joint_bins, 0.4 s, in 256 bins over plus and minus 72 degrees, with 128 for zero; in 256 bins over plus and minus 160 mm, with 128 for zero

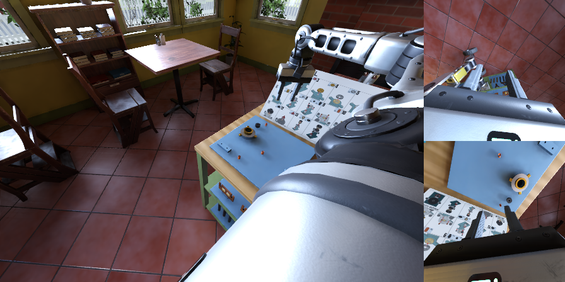R joints 44 95 -50 72 -85 85 28, 313 -644 1009, 0 0 -100, 77 64 0, 44. L joints 70 62 -69 124 -96 98 -60, 360 240 1003, -1 0 -100, 87 -50 -1, 52. Torso joints 470. Base. Head -42 47. Camera 100 -53 1343, 51 -46 -73, -67 -74 0

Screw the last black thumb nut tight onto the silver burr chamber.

128 128 128 128 128 128 128 101 128 128 128 128 128 128 128 120 128 183 128 128 128 128
